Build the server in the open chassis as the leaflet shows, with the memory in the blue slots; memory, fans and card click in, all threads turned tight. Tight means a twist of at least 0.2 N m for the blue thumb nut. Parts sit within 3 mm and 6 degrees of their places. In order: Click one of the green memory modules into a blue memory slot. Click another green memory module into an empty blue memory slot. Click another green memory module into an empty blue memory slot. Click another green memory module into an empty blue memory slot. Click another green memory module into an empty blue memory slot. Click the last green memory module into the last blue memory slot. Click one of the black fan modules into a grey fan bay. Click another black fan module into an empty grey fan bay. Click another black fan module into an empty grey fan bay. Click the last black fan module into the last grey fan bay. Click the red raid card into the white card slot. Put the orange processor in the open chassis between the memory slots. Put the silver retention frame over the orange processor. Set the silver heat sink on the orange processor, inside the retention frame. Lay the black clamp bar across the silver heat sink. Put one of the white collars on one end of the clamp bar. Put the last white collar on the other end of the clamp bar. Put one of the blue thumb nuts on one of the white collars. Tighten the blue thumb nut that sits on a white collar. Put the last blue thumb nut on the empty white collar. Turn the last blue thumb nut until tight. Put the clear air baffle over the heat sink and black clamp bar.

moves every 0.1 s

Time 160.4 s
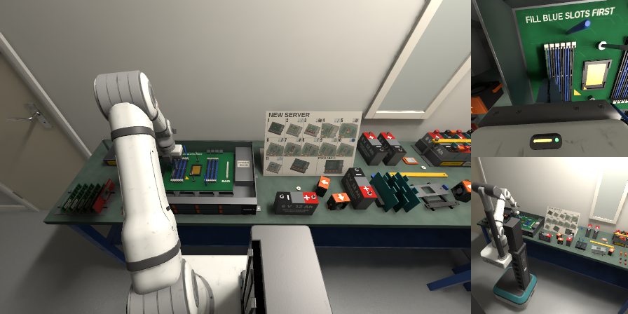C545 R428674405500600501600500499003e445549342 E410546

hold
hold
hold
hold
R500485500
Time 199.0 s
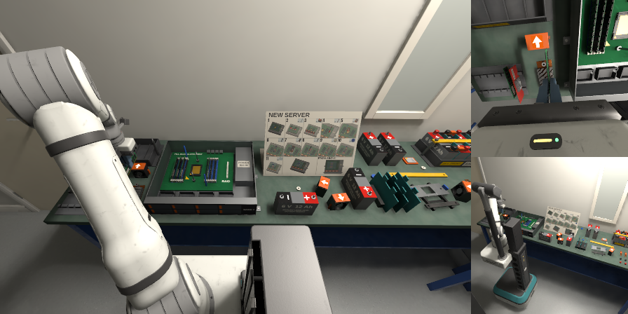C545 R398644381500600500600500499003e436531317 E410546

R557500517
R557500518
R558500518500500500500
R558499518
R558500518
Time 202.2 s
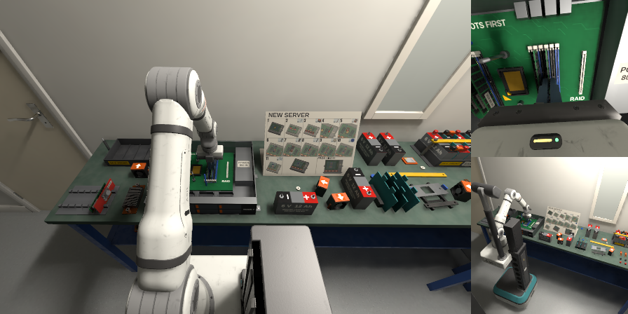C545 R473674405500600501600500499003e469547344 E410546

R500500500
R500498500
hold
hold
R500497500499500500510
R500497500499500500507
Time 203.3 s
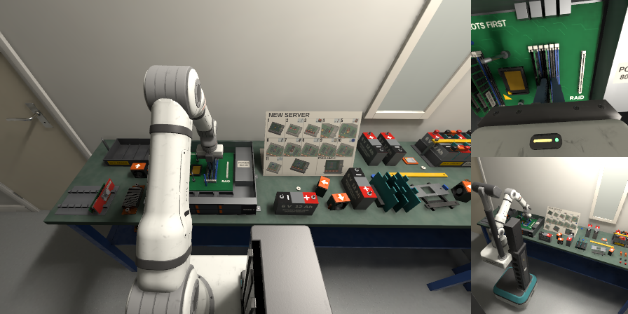C545 R473673404500600500600500499010e469546342 E410546

R499471500
R495455499
R488451496
R475454492
R462465487500500500500
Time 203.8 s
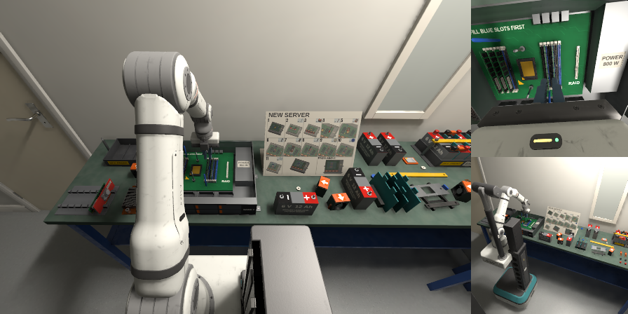C545 R468653403500600500600500499010e466535331 E410546

R452479484
R448490482500500500508
R446497482
R445500481
R445500481
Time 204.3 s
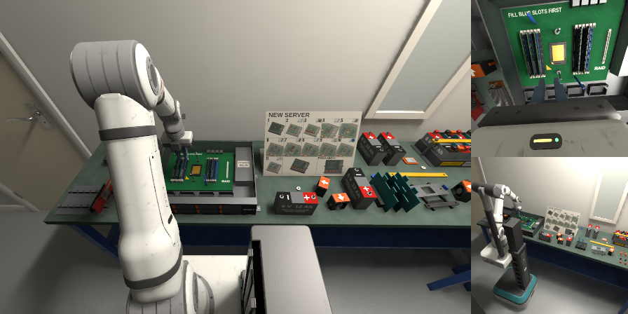C545 R442648394500600501600500499018e455530323 E410546

R445500481
R446500482
R445500482
R445500482
R445500481
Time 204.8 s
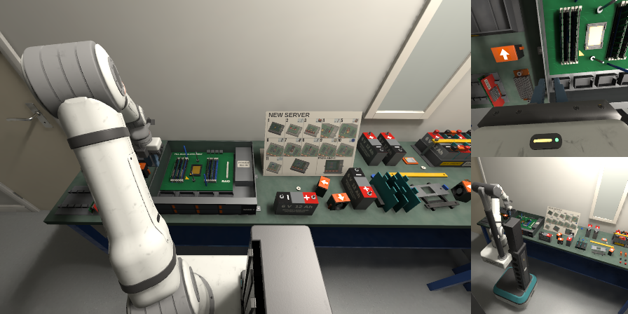C545 R414648385500600501600500499018e442530319 E410546

R446500481
R446500482
R446500482
R445500482
R445500482
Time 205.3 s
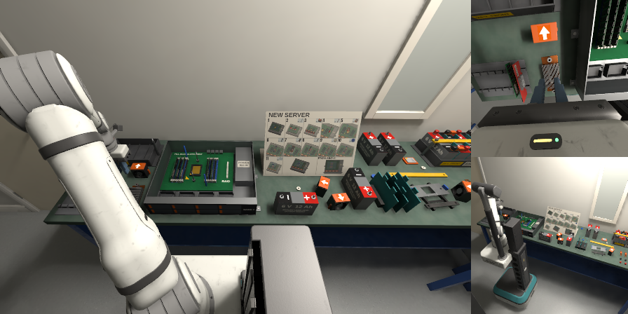C545 R386648375500600500600500499018e429533316 E410546

R445501481
R446504482
R448510482
R456523485
R466535488
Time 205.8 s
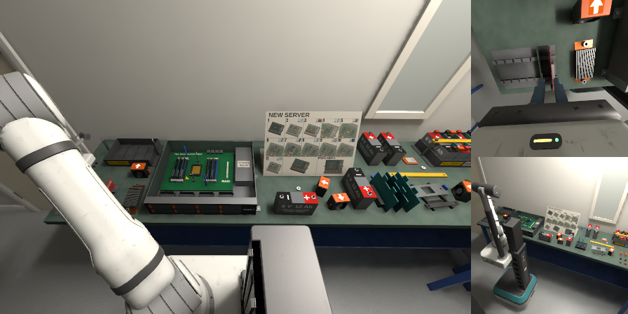C545 R359652367500600500600500499018e415540315 E410546

R480538493
R491532497
R498519499
R500507500
hold
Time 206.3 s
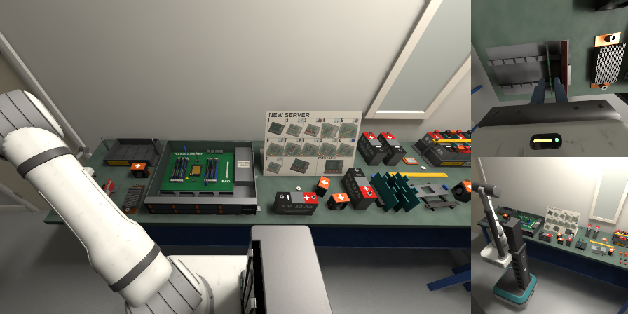C545 R354665365500600500600500499018e408548317 E410546

hold
hold
hold
hold
R500512502
R500524504
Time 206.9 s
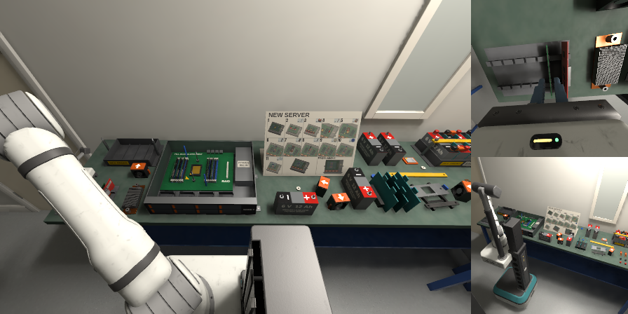C545 R354668365500600500600500499018e407548318 E410546

R501530504
R500524502
R501514500
hold
hold
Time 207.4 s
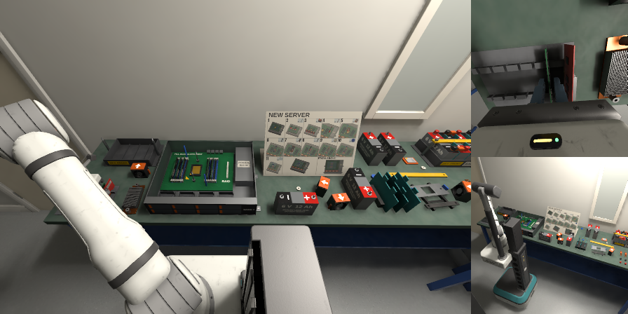C545 R354676366500600500600500499018e404554321 E410546

hold
hold
R500500500500500500482
hold
hold
hold
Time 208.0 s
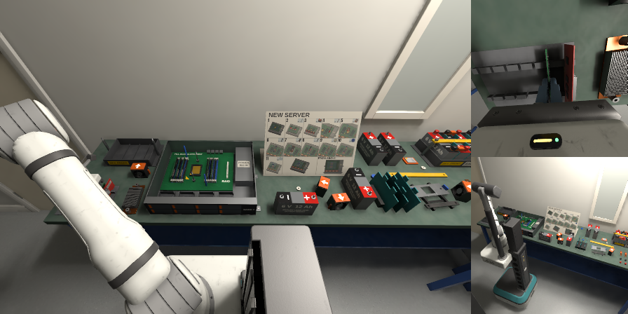C545 R354676366500600500600500499004e404554321 E410546

hold
hold
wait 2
R500485500
R500468500
R501452500
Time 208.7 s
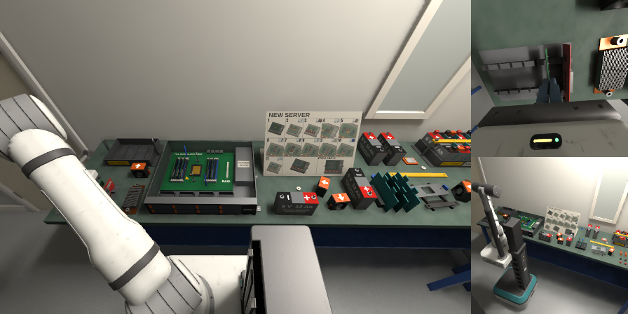C545 R354668366500600500600500499003e406551320 E410546

R504446501
R513445505
R525450508
R539464512
R549478515
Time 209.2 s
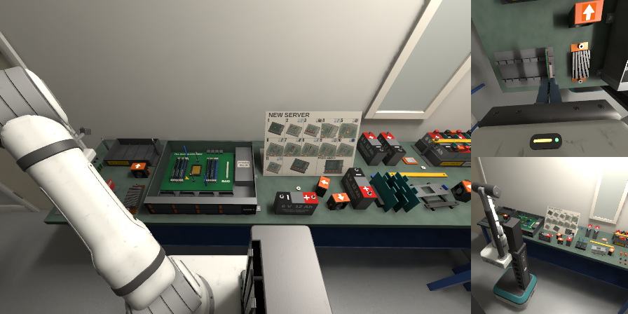C545 R366645370499600500600501499003e419537314 E410546

R555491518
R557497518
R557500518
R557500518
R557500518
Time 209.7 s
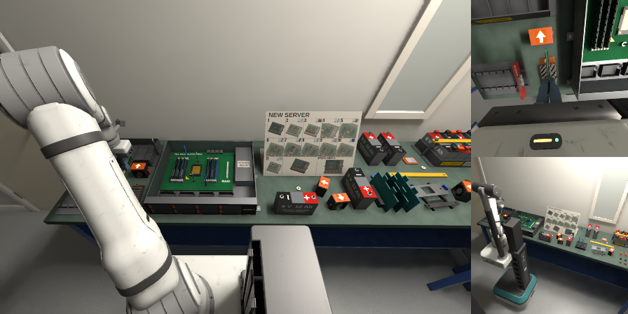C545 R395644379499600500600501499003e434531315 E410546

R557500518
R557499518
R557500518
R557500518
R557500518
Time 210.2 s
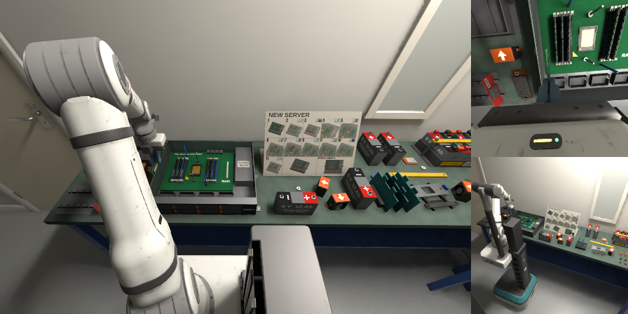C545 R424644388499600500600501499003e447528318 E410546

R557499518
R557499518
R556500518
R556500518
R557501517
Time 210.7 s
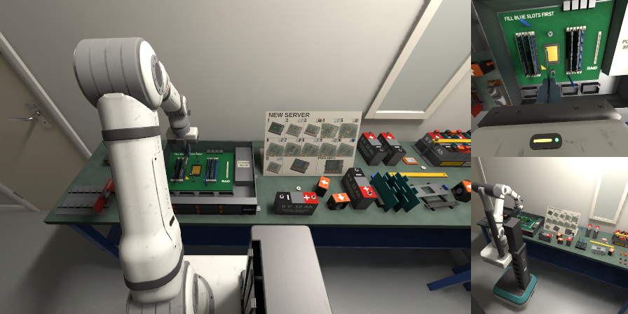C545 R453643396500600500600500499003e459529322 E410546

R557503517
R553513517
R547525516
R535540511
R522548507
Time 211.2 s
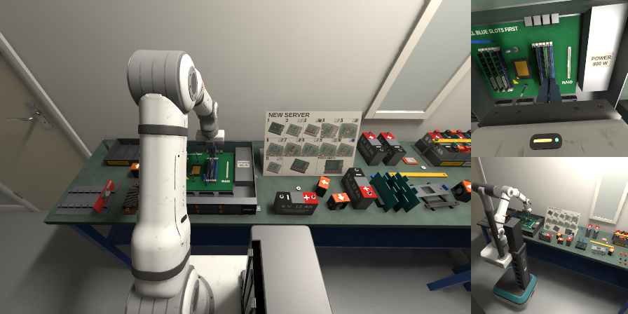C545 R476655403500600500600500499003e470536332 E410546

R509546502
R502536500
R500520499
hold
hold
hold
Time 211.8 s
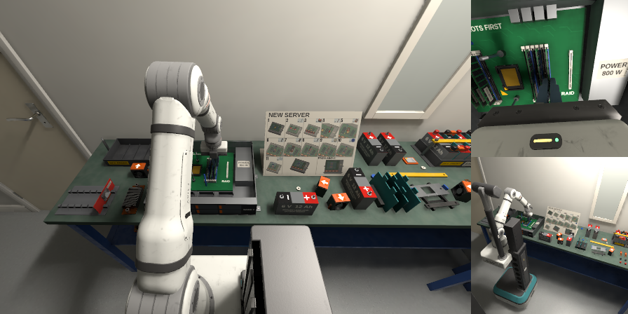C545 R478668404500600500600500499003e471543339 E410546

hold
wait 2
R499505500
R499511500
R500517500
R500519500
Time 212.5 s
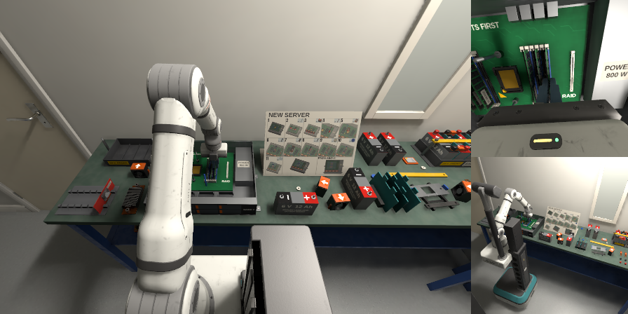C545 R478672404500600500600500499003e472545341 E410546

R500520500
R500524500
R500524500
R500519500
R500509500
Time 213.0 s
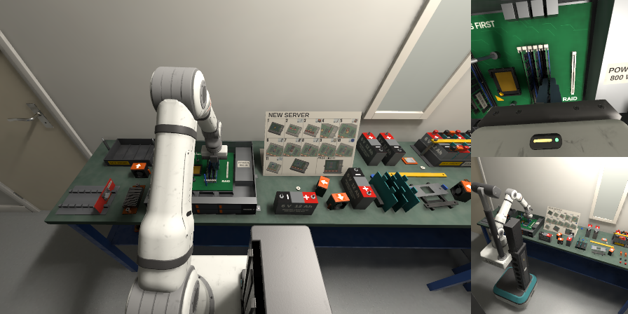C545 R478674405500600501600500499003e472547344 E410546

R500500500
R500498500
R500497500
hold
hold
R500497500499500500510
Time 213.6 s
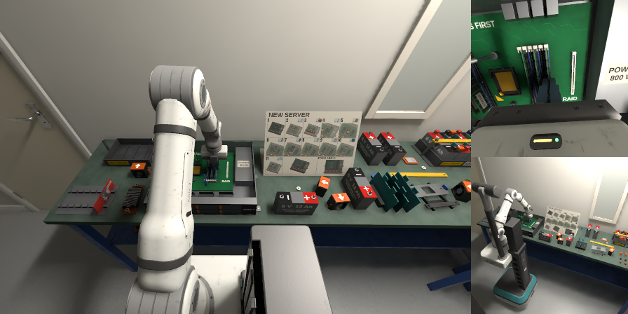C545 R478674404500600501600500499003e472546342 E410546

R500497500499500500507
hold
hold
hold
hold
